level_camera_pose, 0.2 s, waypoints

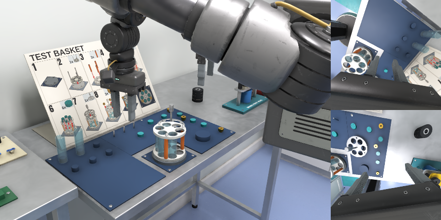R 140 348 1035, 0 100 0, 37 0 93, 104. L -106 371 784, 0 100 0, -89 1 46, 37. Base. Camera 492, 0 42 91, 100 -1 0
R535587509500600500537500593104 L473593446500600500411501546037 B500500500

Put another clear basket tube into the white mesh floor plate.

L460595448500600500411500546037
